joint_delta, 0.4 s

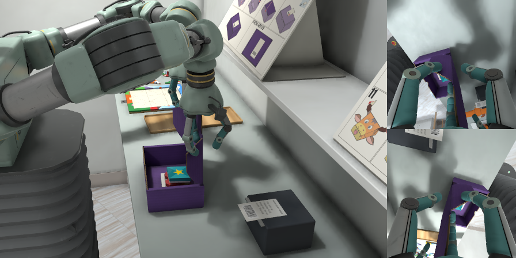R joints 120 25 -114 96 -91 88 52, 510 -99 937, 5 5 -100, -97 25 -4, 44, tips 0 -30 147, 28 14 147, -25 15 147. L joints 104 28 -89 97 -115 112 47, 510 101 936, 5 -5 -100, 97 26 4, 44, tips 0 30 146, 27 -14 147, -25 -15 146. Torso joints 234. Base. Camera 350 -920 1386, 15 88 -44, 99 -16 1

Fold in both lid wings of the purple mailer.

R464550560549523427443499i495505499m498499500 L451532568544541427450501t500500500i496496499m498501501 B500500500
